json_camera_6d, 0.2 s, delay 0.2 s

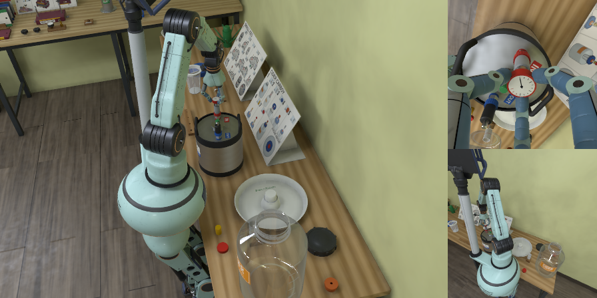R -34 -222 1933, 6 73 68, 99 -10 2, 30, tips 0 -24 146, 19 11 146, -20 11 146. Base. Camera 1460, -6 -74 -67
{"arm": {"position": [-0.034, -0.222, 1.933], "rotation": [-0.086, -0.675, 0.733, 0.995, -0.102, 0.023], "gripper": 0.030, "thumb": [0.000, -0.024, 0.146], "index": [0.019, 0.011, 0.146], "middle": [-0.020, 0.011, 0.146]}, "base": [0.000, 0.000, 0.000]}

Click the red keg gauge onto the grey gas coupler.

{"arm": {"position": [-0.033, -0.211, 1.943], "rotation": [-0.086, -0.676, 0.732, 0.995, -0.102, 0.023], "gripper": 0.015, "thumb": [0.000, -0.003, 0.136], "index": [-0.006, -0.003, 0.131], "middle": [0.005, -0.003, 0.131]}, "base": [0.000, 0.000, 0.000]}
